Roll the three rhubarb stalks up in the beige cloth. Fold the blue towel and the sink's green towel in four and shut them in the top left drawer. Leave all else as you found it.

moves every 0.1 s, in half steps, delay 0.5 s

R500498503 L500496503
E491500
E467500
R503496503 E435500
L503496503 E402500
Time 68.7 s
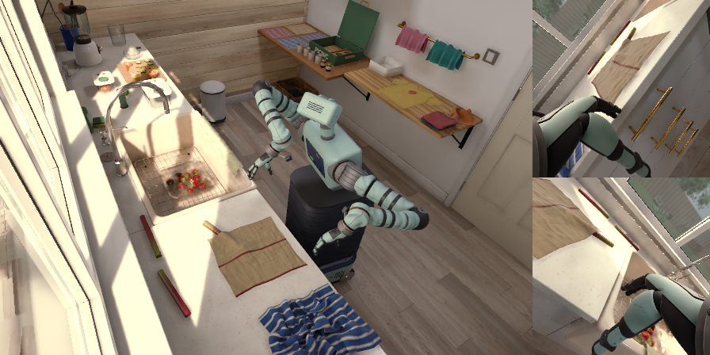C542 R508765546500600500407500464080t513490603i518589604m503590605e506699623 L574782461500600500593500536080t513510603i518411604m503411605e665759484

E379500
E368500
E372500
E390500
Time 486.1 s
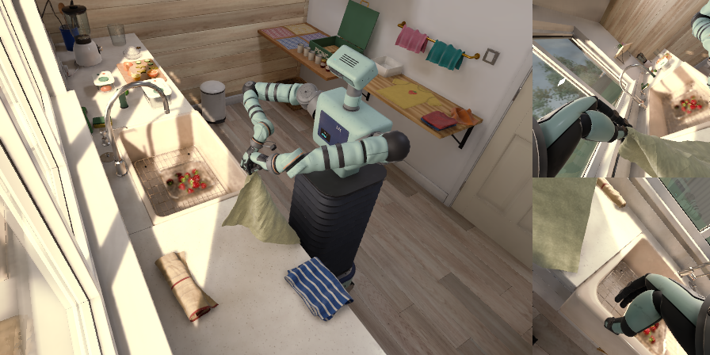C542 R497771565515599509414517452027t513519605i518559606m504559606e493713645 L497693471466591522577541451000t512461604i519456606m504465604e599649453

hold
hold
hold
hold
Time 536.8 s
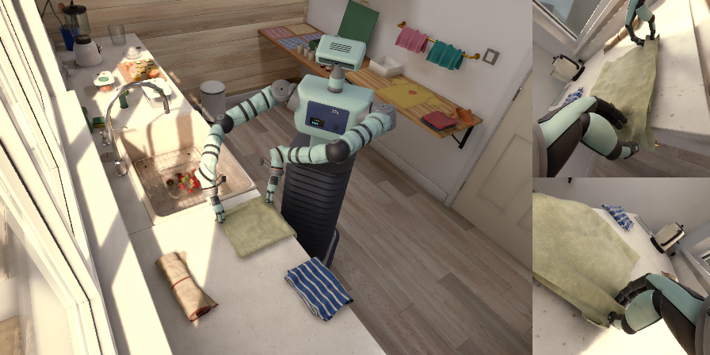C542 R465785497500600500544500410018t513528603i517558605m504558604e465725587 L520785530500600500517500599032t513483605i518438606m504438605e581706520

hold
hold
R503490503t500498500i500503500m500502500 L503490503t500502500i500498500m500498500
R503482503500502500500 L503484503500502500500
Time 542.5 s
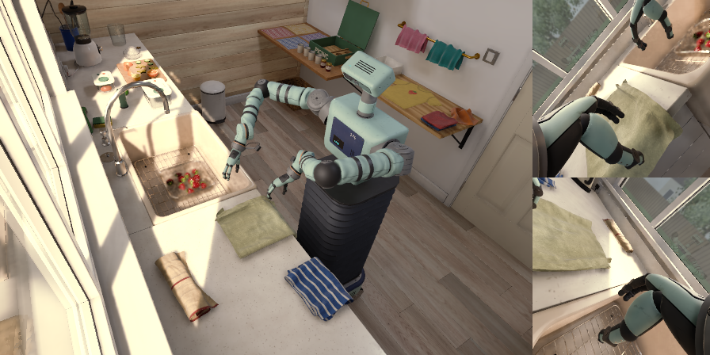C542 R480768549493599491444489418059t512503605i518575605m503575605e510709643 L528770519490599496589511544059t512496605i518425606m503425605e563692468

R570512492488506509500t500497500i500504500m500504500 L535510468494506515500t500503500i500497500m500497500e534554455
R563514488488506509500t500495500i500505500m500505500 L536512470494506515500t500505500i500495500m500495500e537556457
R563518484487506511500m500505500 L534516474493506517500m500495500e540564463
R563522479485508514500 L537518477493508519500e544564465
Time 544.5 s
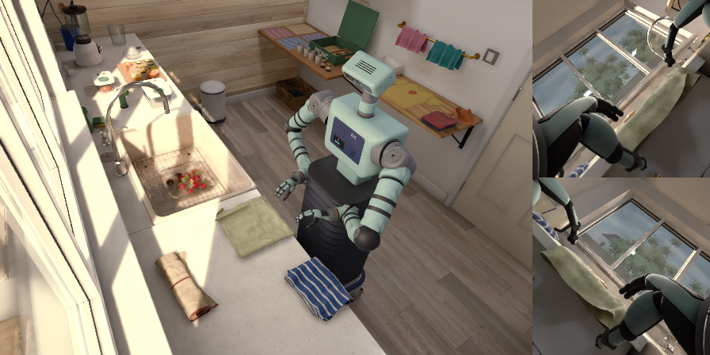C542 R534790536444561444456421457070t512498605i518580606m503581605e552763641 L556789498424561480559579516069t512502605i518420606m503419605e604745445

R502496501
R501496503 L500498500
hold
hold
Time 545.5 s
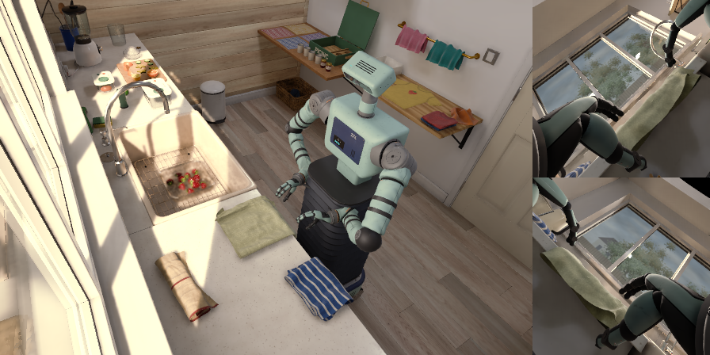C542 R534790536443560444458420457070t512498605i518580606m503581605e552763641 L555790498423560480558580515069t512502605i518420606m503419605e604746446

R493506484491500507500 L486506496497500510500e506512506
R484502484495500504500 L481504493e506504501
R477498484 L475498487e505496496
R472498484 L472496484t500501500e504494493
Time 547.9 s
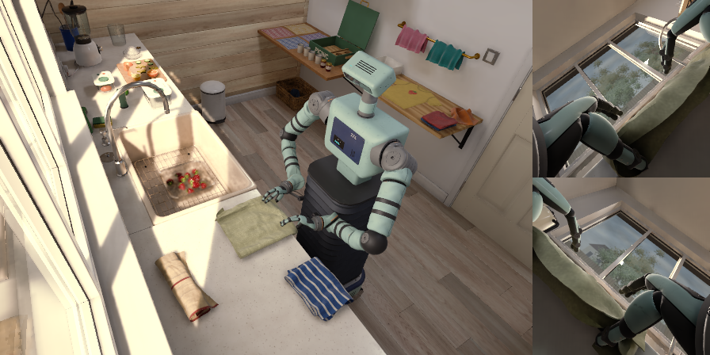C542 R518787524438549438465413466070t513499605i518580607m503583605e544766630 L538787490416549478547587512074t513503605i517418606m503416605e610747444

R509492505t500505500i500497499m500495500 L509492505t500496500i500504500m500504500
R509492505i500491499m500495500 L507492504m500505500
R507494504t499505500i500490500m500495500 L507492504t500499499i500502499m500505500
R504494505t499504500i500495500m500495500 L508494502t500498500i500503500m500505500
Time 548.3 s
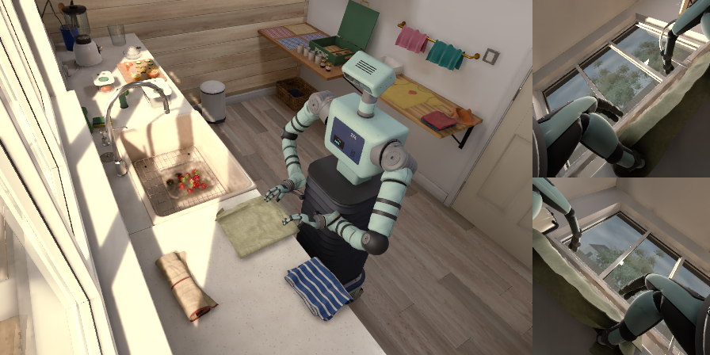C542 R520786525438549438465413466065t513501604i517579606m503579605e545766631 L539786491416549478548587512066t513500605i517421605m503421605e611747443

R506494506t500503500i500499500m500499500 L508496502t500497500i500504500m500505500
R507494504t500510500i500495500m500497500 L507494504t500496500i500505500m500505500
R507494504t500503500i500496500m500496500 L507494504
Rt500507500i500495500 Lt500496500
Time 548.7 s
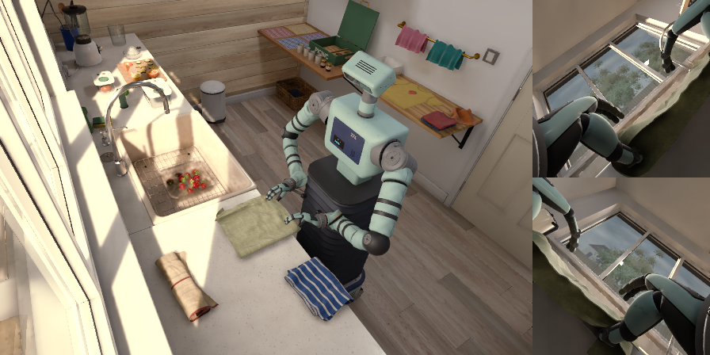C542 R522785526438549438465413466057t513505604i517575605m503574605e546766632 L541785491416549478547587512057t513495605i517426606m503425605e612747443

Rt500499500i500499500m500498500 Lt500497500i500503500m500502500
Rm500499500 Lt500490499i500507499m500504499
Lt500499500i500501500m500501500
Li500498500m500499500
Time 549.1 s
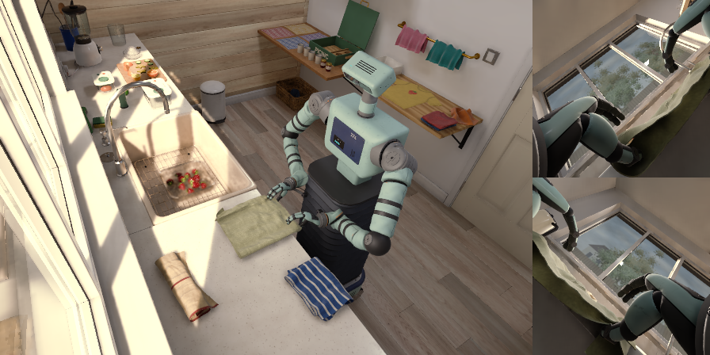C542 R522784526438549438465413466047t513511604i517570605m504571605e546765633 L542784492416549478547587512049t513492605i517431605m503431605e612748443

Rt500499500 L502496501
hold
hold
R498496503503500499500t500501500i500499500m500499500 L502496501500500504500t500502500m500498500
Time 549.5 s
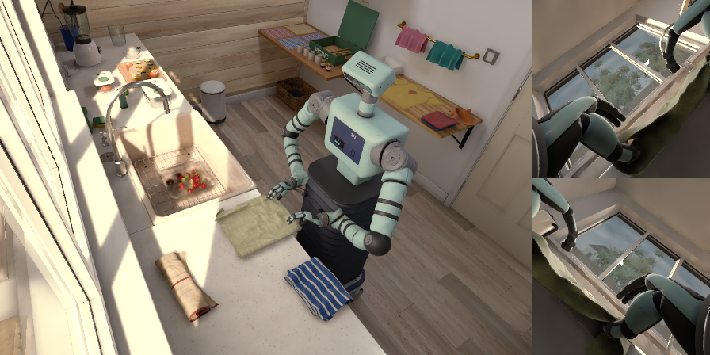C542 R523784527438549438465413466043t513512604i517567605m504568605e546765633 L542784492416549478547587512038t513486604i517436605m504434605e612748443

R494498506504500498500m500499500 Li500498500
R491498507504500498500t500505500i500497500m500498500 L502496501500500504500t500502500m500498500
R491498507505500496500t500501500i500499500e488492505 L502494501497500505500t500503500i500497500m500498500
R491498507503500495500t500506500i500496500m500498500e488492505 L502494501497500505500t500502500m500498500
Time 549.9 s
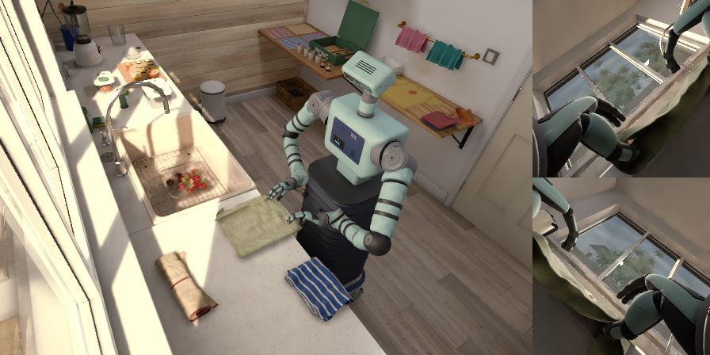C542 R523784527438549438465413466044t513511604i517568605m504568605e546765633 L542784492416549478547587512043t513488605i517432605m504433605e612748443

R494498506503500495500t500502500m500497500 L502496501500500504500t500503500i500498500m500498500
R498500503t500503500m500499500 L507496504t500503500i500497500m500497500
R502502504t500508498i500494499m500496499 L514496508e499500502
R504502505t500503500i500497500m500496500 L515496509t500504500i500496500m500495500
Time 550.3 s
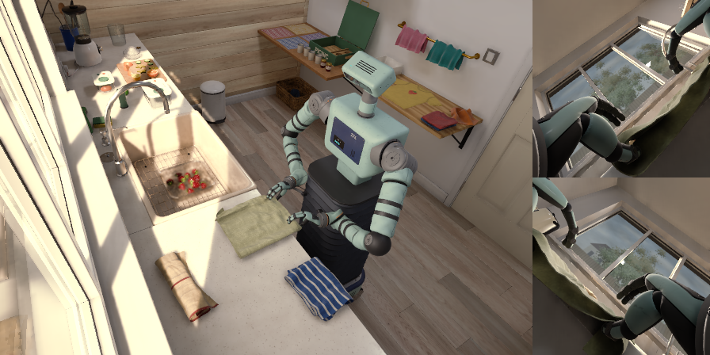C542 R521784528439552440464414463040t513513605i517566605m504566605e545764634 L542784492414546477545589512046t513490605i517431605m503431605e613748443

R504502505t500504500i500497500m500498500 L514496508t500503500i500498500m500497500
R505502503t500499501 L514496508t500505500i500495500m500495500
R503502502t500503500i500495500m500495500 L514496508t500503500i500498500m500498500
R503502502t500504500m500495500 L515496509t500506500i500495500m500495500
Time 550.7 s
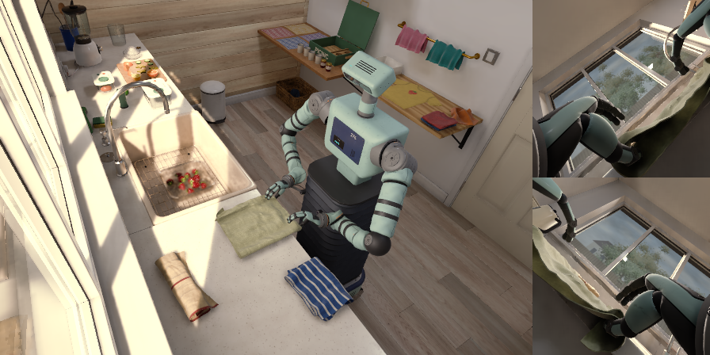C542 R520785529441555441461416462034t513516605i517563605m504564605e544763635 L543783492413544477542590511052t513493605i517428605m503428605e613749444

R505502503i500495500 L514496508t500503500i500497500m500497500
R505502503t500504500i500495500m500495500 L509500505t500505500i500495500m500495500
R504502505t500503500i500495500m500495500 L505506503
R504502505t500503500i500495500m500495500 L502508504t500503500i500497500m500497500
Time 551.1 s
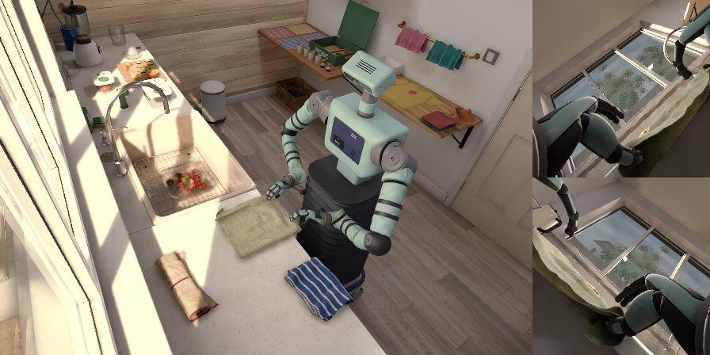C542 R520786529441554441461416462028t513520604i517559605m504561605e544763636 L546783494413544477542590511061t513497605i517424605m503424605e614750444

R503502502t500504500i500495500m500495500 L502506504t500503500i500497500m500497500
R503502502t500504500i500495500m500495500 L501506503
R505502503t500504500i500494500m500495500 L501508503t500503500i500498500m500497500
Rt500504500i500494500m500495500 L503508502
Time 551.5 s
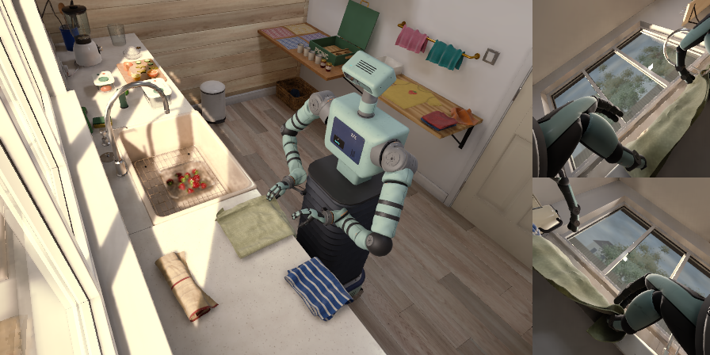C542 R521787530441554441461416462017t513524604i517553605m504555605e545763636 L548783495413544477542590511070t512502605i517419605m503419605e615751445

R502496501t500504500i501494499m500495500 L503508502t500502500i500498500m500497500
R500488500t499504500i501494498m500495500 L501508503
R498480499t499505500i500494498m500494500 L501506503t500502500i500498500m500498500
R498476499t500506500m500494500 L503506502m500498500
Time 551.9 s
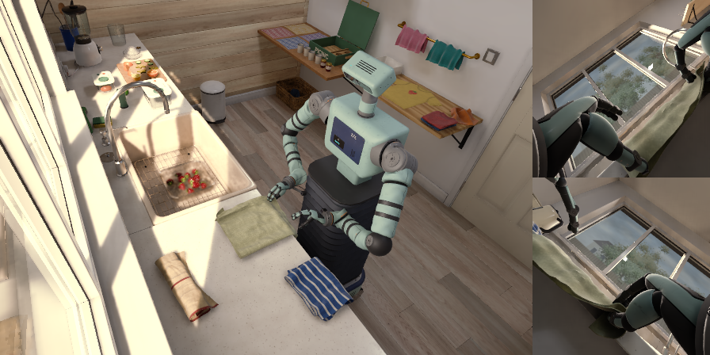C542 R521788530441554441461416462007t513528604i517547606m504549605e546764636 L548786496413544477542590511077t512506605i518415605m503416605e615752446

R498476499t500507499i499496499m500494499 L503508502t500503499i500498499m500497500
R498478499t501509497m500497498 L502508504e494502503
R498478499t502518493i498490496m500494496 L502506504
R500486500t503525489i498485493m501491495 L502502501
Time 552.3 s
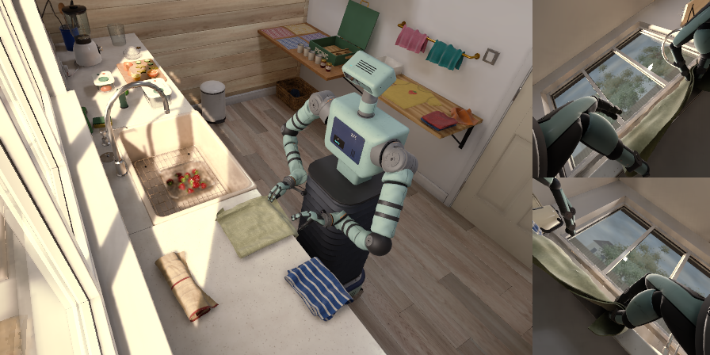C542 R521787530441554441461416462000t513531605i518542605m504544606e545763636 L548788496413544477542590511080t512508604i518413605m503413605e616754447

Rt503526489i498485493
R502496501
hold
hold
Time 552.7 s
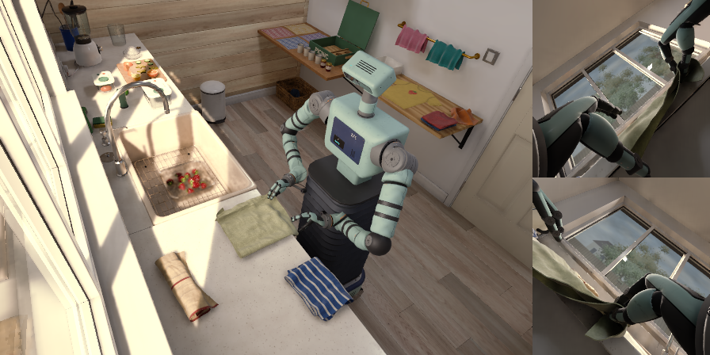C542 R521783530441555441461416462000t512531606i518542605m503541606e544762637 L548790497413544477542590511080t512510603i518414605m503411605e615755448

hold
hold
hold
L484502500501500498500
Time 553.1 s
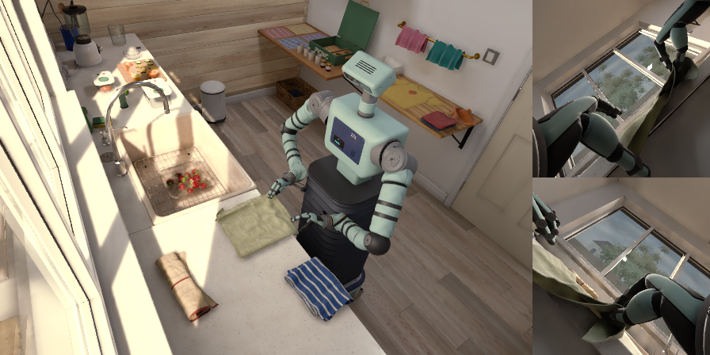C542 R520782530441554441461416462000t513532606i519541605m507542606e544762637 L548791497413544477542590511080t512511603i518415605m503410605e615755448

L465504496500500496500
L459504494500500496500
L461504495
L469500493501500498500
L476496490
L478494490e480486495
L478494490
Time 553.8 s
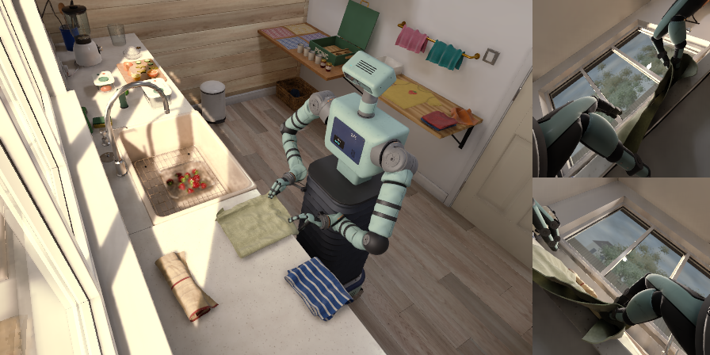C542 R521782530441554441461416462000t513532606i519541605m507542606e544762637 L543792496414546477544589512080t512511603i518415605m503410605e612754449

L478494490
L480494491t501499500
L490488494
L501480498i500497499m500501500
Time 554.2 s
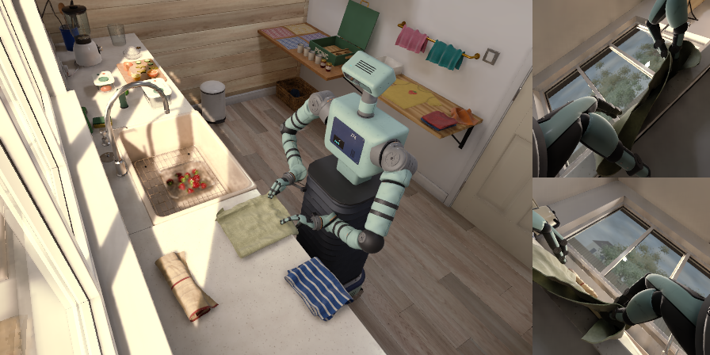C542 R520782530441554441461416462000t513532606i519541605m507542606e544762637 L536792494414547477545588512080t512511603i518415605m503410605e608752449

L504478500
L505482499t500498501i500499500m500503500
L509486501
L514490504t500495501i500502500
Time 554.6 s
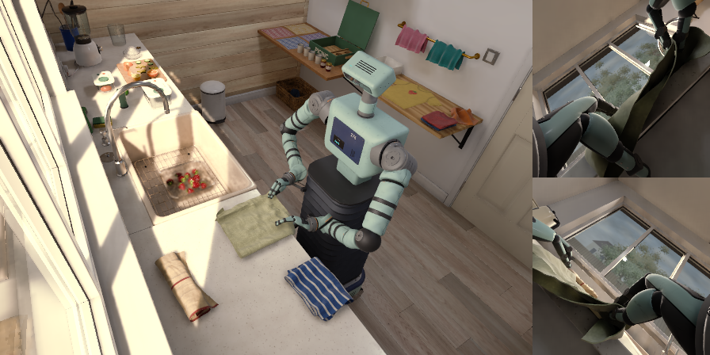C542 R520782530441554441461416462000t513532606i519541605m507542606e544762637 L531792492415547477545588512080t513510603i518415605m503410605e606750448

L516492505t500495501i500501500m501500500
L516492505t500490502i500503501m500502500
L512492503t500497500i500503500m500505500
L509492501t500496500i500505500
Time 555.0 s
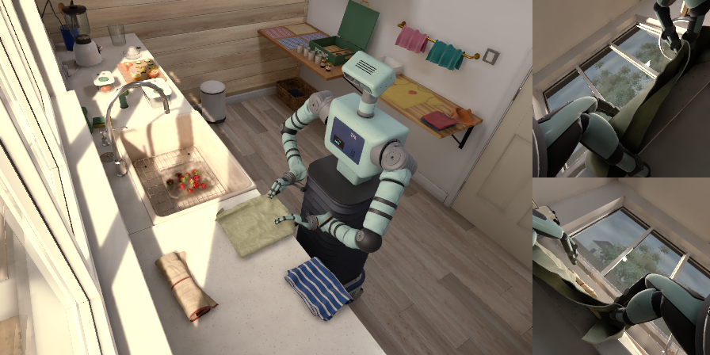C542 R521782530441554441461416462000t513532606i519541605m507542606e544762637 L532788492415547477545588512080t513509603i518414605m503412605e606749447

L505492499i500503499m500505500
L505492499t500497500i500503500m500505500
L507490500i500503500m500505500
L507490500t500499500i500502500m500501500e496492495
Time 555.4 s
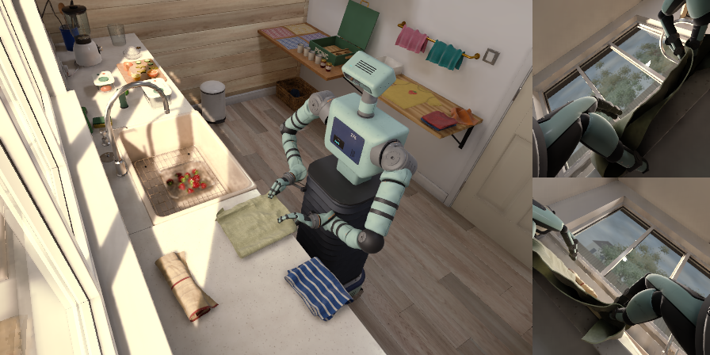C542 R520782530441554441461416462000t513532606i519541605m507542606e544762637 L535786492415547477545588512075t513502605i517415606m504414605e608749446

L507492500t500492500i500506500m500501500
L509494501t500497500i500503500m500504500
L510494499t500497500i500504500m500505500
L510492499t499498500i500504500m500505500
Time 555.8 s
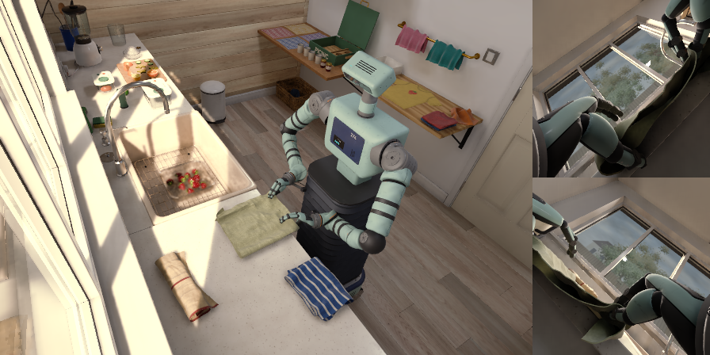C542 R520782530441554441461416462000t513532606i519541605m507542606e544762637 L536785492415547477545588512066t513499605i517421605m503420605e609749445

L509492501m500505500
L509494501i500504500m500505500
Lt500498500
Lt500498500m500503500
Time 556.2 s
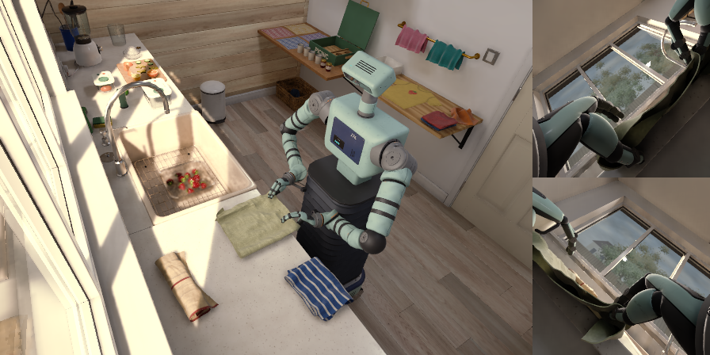C542 R520782530441554441461416462000t513532606i519541605m507542606e544762637 L537784492415547477545588512058t513495605i517425606m503423605e609748444

hold
Lt500498500
Lt500497500i500503500m500502500
L503498499501500498500i500504500m500503500
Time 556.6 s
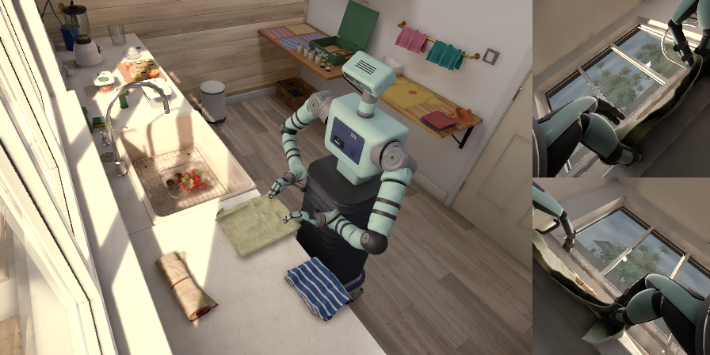C542 R520782530441554441461416462000t513532606i519541605m507542606e544762637 L539783492415547477545588512051t512493605i517430605m504429605e610747444

L504500500t500497500i500505500m500505500
L505502503499500497500t500497500i501505500
L505502503t500496500i501505500m500505500
L504502500501500498500t500496500i500505500m500504500
L504502500t500495500i500506500m500505500
L504502500501500498500t500495500m500505500
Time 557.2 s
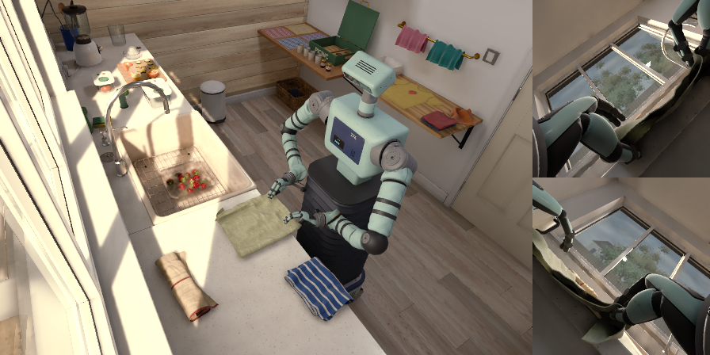C542 R520782530441554441461416462000t513532606i519541605m507542606e544762637 L539784492415548478546588512044t513490605i517433605m504433605e610747444

L506502501t500494500i500506500m500505500
L505500503499500497500t500494500m500505500
L503500502t500494500i500506500m500505500
L504502500501500498500t500494500i500506500m500505500
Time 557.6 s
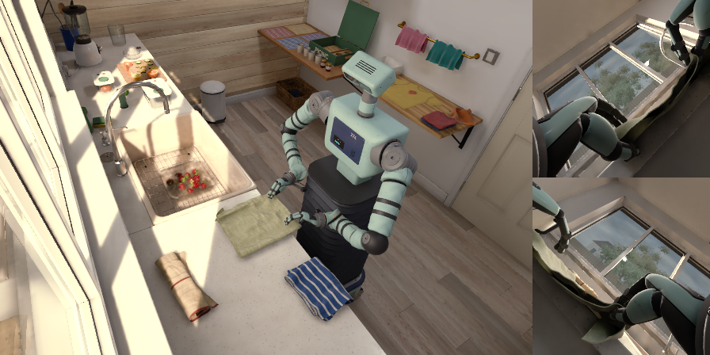C542 R520782530441554441461416462000t513532606i519541605m507542606e544762637 L540785492416549478547587513034t513486605i518439606m504439605e611748444

L506502501t500494500i500506500m500506500
L506502501501500498500t500494500i500506500m500506500
L506502501500500496500t500493500i500506500m500506500
Lt500493500i500507500m500506500
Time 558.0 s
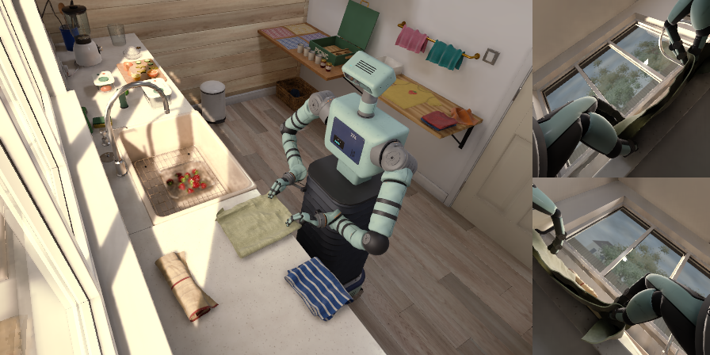C542 R520782530441554441461416462000t513532606i519541605m507542606e544762637 L540786492417550478549586513022t513480605i518445606m504445605e611748444

L503500502t500493499i500507499m500506499
L503500502t500493499i500507498m500506499
Lt500493499i500506498m500506499
Lt500495499
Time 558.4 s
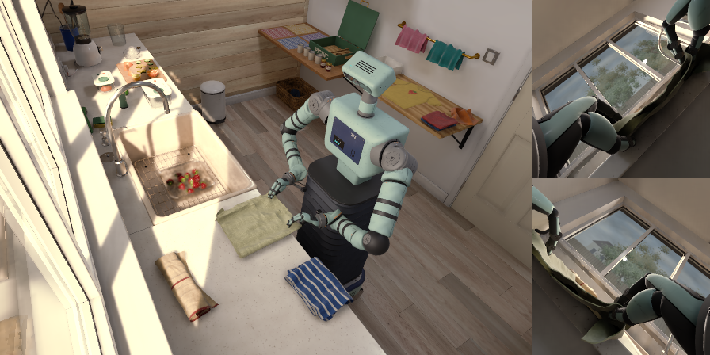C542 R520782530441554441461416462000t513532606i519541605m507542606e544762637 L541787492417552478550586513009t513473605i518452606m504451606e612748444

Lt500493498i499504499m500503499
Lt501485494i498509496m500505497
Lt502477491i497514494m501507496
Lt502475489i498516493m501508496
